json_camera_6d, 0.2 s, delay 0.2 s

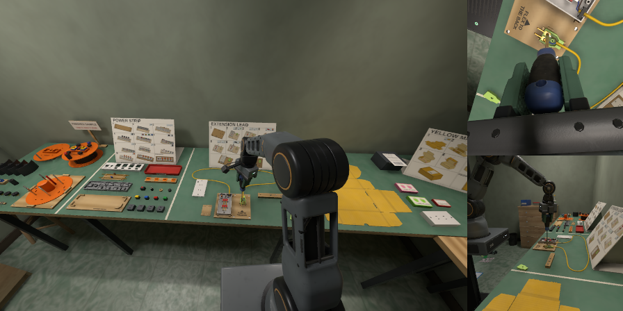R 42 117 712, -14 81 57, -58 -53 62, 31. Base. Camera 745, 0 -76 -65
{"arm": {"position": [0.042, 0.117, 0.712], "rotation": [-0.801, 0.246, -0.546, -0.583, -0.527, 0.618], "gripper": 0.031}, "base": [0.000, 0.000, 0.000]}

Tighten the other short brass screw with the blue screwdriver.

{"arm": {"position": [0.043, 0.118, 0.713], "rotation": [-0.903, 0.129, -0.410, -0.401, -0.597, 0.695], "gripper": 0.022}, "base": [0.000, 0.000, 0.000]}
